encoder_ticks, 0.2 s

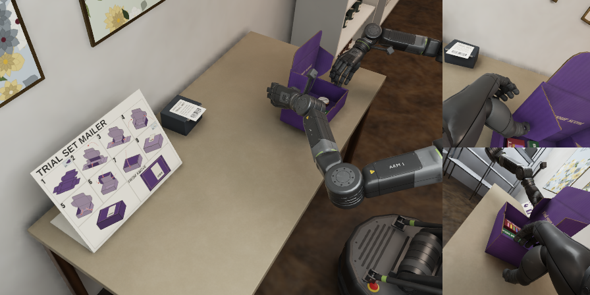R joints 54 45 -46 75 120 -69 -75, 526 -186 73, 6 44 -90, 10 89 44, 59, tips 15 9 124, 21 84 126, 4 83 125, -13 84 122, -27 87 109. L joints 68 41 -69 94 39 -31 106, 640 80 157, 27 -82 -50, -95 -32 0, 58, tips 15 -8 125, 21 -82 125, 4 -82 125, -13 -83 122, -27 -85 110. Torso joints 244. Base. Camera 124 1159 1089, 41 -55 -73, -80 -60 0
2661,2561,1520,2903,3414,1261,1192,59,15,9,124,21,84,126,4,83,125,-13,84,122,-27,87,109,2822,2519,1259,3112,2489,1690,3250,58,15,-8,125,21,-82,125,4,-82,125,-13,-83,122,-27,-85,110,244,0,0,2048

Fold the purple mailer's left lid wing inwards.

2662,2557,1510,2900,3402,1260,1196,57,15,9,124,21,84,126,5,79,126,-13,85,122,-27,87,110,2822,2490,1264,3094,2473,1678,3256,60,17,-8,125,21,-82,126,4,-82,126,-13,-83,122,-27,-85,110,244,0,0,2048
